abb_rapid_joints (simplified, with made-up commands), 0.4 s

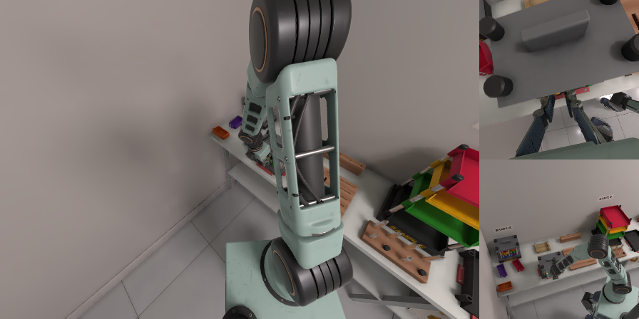R joints -17 29 -6 126 -52 20 -73, 479 -5 27, 26 -27 -93, -74 -68 -1, 24. Torso joints 339. Base. Camera -4 131 647, 63 -3 -78, -6 -100 0
MoveAbsJ [-16.5,29.1,-6.5,126.2,-51.6,19.8,-73.1], v10, fine, tool0;
g_MoveTo 24.0;
Set_torso [338.6];
Set_base [0.0,0.0,0.0];

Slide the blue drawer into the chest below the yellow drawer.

MoveAbsJ [-17.1,28.6,-6.6,126.6,-51.7,20.0,-72.6], v10, fine, tool0;
Set_base [0.1,0.0,0.0];
